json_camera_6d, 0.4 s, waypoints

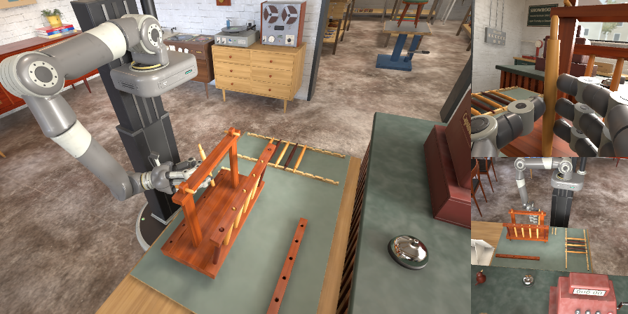R -106 40 810, 98 -21 -6, 7 56 -83, 9, tips 0 -17 175, 30 16 178, 0 16 177, -30 16 178. Base. Camera 1500, -5 -77 -64
{"arm": {"position": [-0.106, 0.040, 0.810], "rotation": [-0.205, -0.803, -0.560, 0.067, 0.559, -0.826], "gripper": 0.009, "thumb": [0.000, -0.017, 0.175], "index": [0.030, 0.016, 0.178], "middle": [0.000, 0.016, 0.177], "ring": [-0.030, 0.016, 0.178]}, "base": [0.000, 0.000, 0.000]}

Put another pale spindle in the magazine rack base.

{"arm": {"position": [-0.106, 0.041, 0.810], "rotation": [-0.204, -0.803, -0.560, 0.067, 0.560, -0.826], "gripper": 0.018, "thumb": [0.000, -0.021, 0.176], "index": [0.030, 0.020, 0.178], "middle": [0.000, 0.021, 0.178], "ring": [-0.030, 0.020, 0.178]}, "base": [0.000, 0.000, 0.000]}
